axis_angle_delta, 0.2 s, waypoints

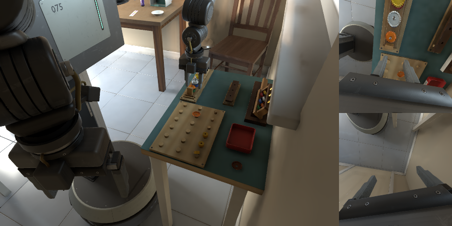R 479 -370 272, 0 0 -100, 89 47 0, 110. L 410 229 86, 0 0 -100, 100 7 0, 43. Camera 696 -455 588, -39 64 -66, 88 48 -5

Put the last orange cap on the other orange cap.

right position: 0.1 0.0 0.1
left position: 3.0 -5.2 -0.9; rotation: -0.26 -0.29 0.92 0.5
